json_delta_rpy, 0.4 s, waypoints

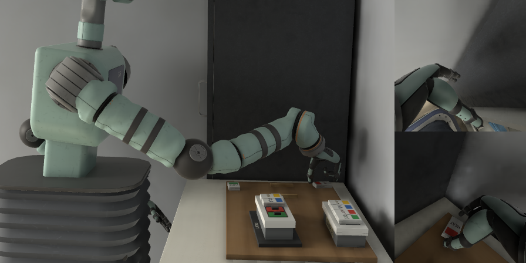R 650 0 891, -7 36 -93, 98 20 1, 36, tips 12 6 105, 12 72 106, 5 36 62. L 200 216 673, 63 -58 -51, -28 -79 54, 81, tips 13 10 103, 18 -89 104, 3 -89 105. Base. Camera 417 -1433 1301, -7 98 -20, 100 7 0

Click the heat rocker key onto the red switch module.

{"right": {"position": {"x": -0.1, "y": 0.1, "z": -9.2}, "thumb": {"thumb_x": 0.3, "thumb_y": 1.7, "thumb_z": 0.0}, "index": {"index_x": 0.1, "index_y": -0.5, "index_z": 0.0}, "middle": {"middle_x": 0.0, "middle_y": 0.7, "middle_z": 0.2}}, "left": {"position": {"x": 0.0, "y": 0.1, "z": -0.1}, "rotation": {"roll": 0.1, "pitch": -0.1, "yaw": 0.0}}, "base": {"forward": -0.1, "left": -0.1, "turn_left": 0.0}}
